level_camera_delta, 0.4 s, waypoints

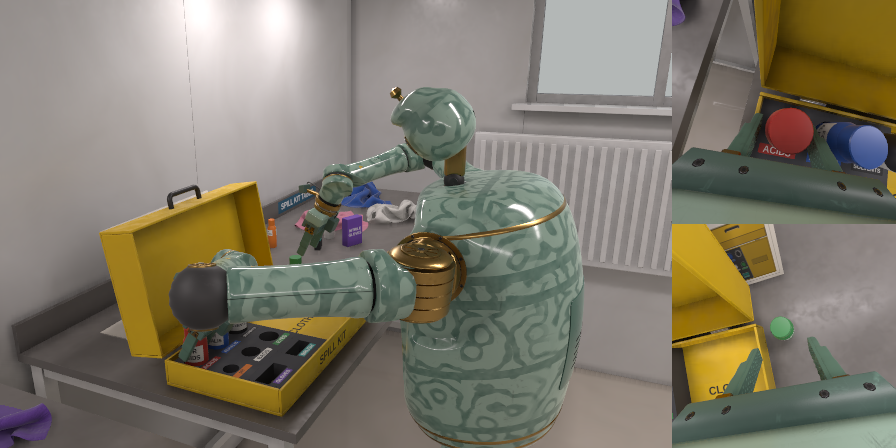R -79 521 1483, -39 91 17, 42 1 91, 64. L -290 587 1060, -46 87 20, 40 0 92, 58. Base. Camera 667, 0 30 96, 100 1 0

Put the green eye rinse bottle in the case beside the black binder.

R493518503500500500500 L509485496501499500500 B500500500
